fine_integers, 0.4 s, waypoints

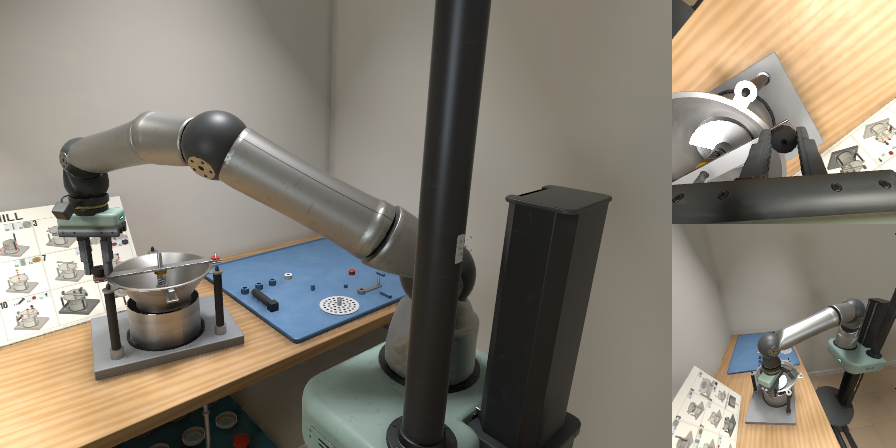R 606 353 201, 0 0 -100, 59 80 0, 26. Base. Camera -352 550 567, 72 -63 -29, -65 -76 2
60553,35320,20062,-9828,-29816,-17,2638,0,0,0

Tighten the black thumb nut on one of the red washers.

60502,35337,20112,-21714,-22682,-25,0,0,-39,2
